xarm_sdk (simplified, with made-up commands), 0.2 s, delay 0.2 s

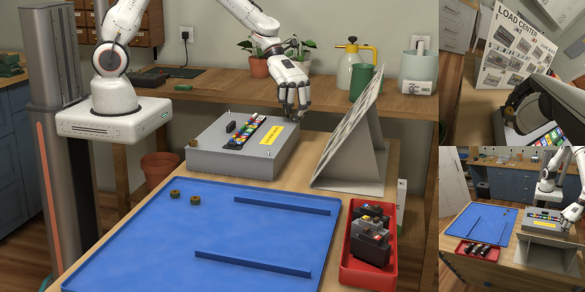R 629 167 95, 0 0 -100, 78 -62 0, 17, tips 22 46 176, 33 85 178, 9 84 177, -14 57 87, -30 57 78. Base. Camera 950 -1407 599, -32 87 -36, 94 34 -2
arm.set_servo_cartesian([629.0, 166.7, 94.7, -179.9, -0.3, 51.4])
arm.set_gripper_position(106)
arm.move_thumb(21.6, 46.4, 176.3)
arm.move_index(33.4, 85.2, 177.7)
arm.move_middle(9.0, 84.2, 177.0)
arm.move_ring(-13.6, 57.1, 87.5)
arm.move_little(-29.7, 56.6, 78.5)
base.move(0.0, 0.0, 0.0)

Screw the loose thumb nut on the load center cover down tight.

arm.set_servo_cartesian([630.6, 166.0, 95.5, -180.2, 0.2, 4.6])
arm.set_gripper_position(12)
arm.move_thumb(22.3, 59.1, 173.4)
arm.move_index(32.4, 80.3, 176.6)
arm.move_middle(8.9, 82.5, 175.7)
arm.move_ring(-14.5, 57.9, 82.2)
arm.move_little(-29.7, 57.8, 74.3)
base.move(0.0, -0.1, 0.0)
